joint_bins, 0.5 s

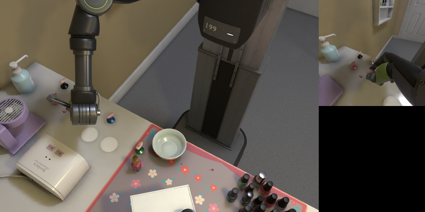R joints 94 38 37 76 90 86 43, 411 -370 72, 22 -62 -75, -97 -19 -12, 3, tips 16 37 113, 19 62 112, 7 50 66, -12 46 60, -25 44 55. Torso joints 822. Camera 754 191 876, -50 -31 -81, -52 85 0

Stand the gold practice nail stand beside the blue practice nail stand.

145 133 125 175 108 132 143 2 128 128 128 128 128 128 128 128 128 128 128 128 128 128 128 127
